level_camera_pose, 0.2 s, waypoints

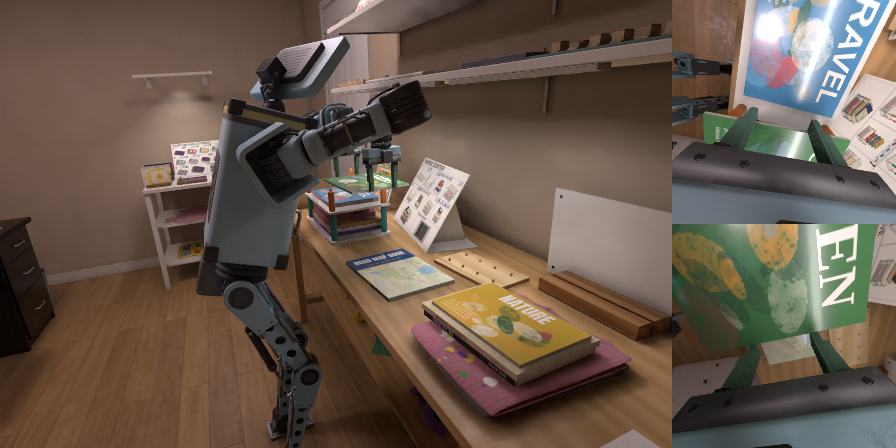R 130 273 1186, 1 100 -6, 93 1 36, 70. L 23 276 1461, 0 100 5, 93 -1 36, 70. Base. Camera 535, -2 31 95, 100 7 0
R532568547501600494593501536070 L506569615500600505593499536070 B500500500

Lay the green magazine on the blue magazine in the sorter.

R528567561501600498593500536070 L504567626500600502593499536070
